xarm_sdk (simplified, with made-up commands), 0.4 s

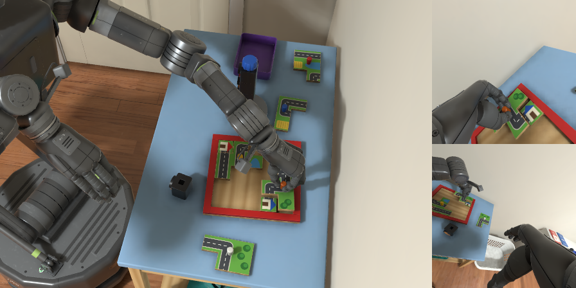R 402 -123 283, 0 0 -100, 100 0 0, 96, tips 15 -12 123, 21 106 124, 4 106 125, -13 107 122, -28 104 102. L 705 173 55, -1 0 -100, -98 -19 1, 7, tips 15 -35 124, 24 -54 126, 7 -60 125, -10 -41 63, -22 -39 57. Base. Camera 868 -474 1162, -27 50 -82, 88 48 1
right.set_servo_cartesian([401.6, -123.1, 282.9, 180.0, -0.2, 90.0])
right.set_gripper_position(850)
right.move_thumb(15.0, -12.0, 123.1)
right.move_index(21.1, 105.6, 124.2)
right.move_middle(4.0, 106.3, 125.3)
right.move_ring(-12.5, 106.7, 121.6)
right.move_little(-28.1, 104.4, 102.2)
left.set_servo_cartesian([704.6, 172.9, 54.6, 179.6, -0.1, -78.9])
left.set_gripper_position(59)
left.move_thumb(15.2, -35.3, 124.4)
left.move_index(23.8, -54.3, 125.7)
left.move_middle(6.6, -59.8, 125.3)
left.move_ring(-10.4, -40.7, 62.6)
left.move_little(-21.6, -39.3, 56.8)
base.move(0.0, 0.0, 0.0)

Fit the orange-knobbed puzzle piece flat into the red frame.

right.set_servo_cartesian([401.8, -123.4, 282.9, 180.0, -0.1, 90.0])
left.set_servo_cartesian([704.3, 173.2, 52.2, 180.3, 0.1, -79.4])
left.set_gripper_position(0)
left.move_thumb(15.9, -39.7, 123.4)
left.move_index(23.4, -52.1, 124.4)
left.move_middle(6.6, -57.3, 124.4)
left.move_ring(-10.5, -40.9, 62.5)
left.move_little(-21.3, -39.3, 56.7)
base.move(0.1, -0.1, 0.0)
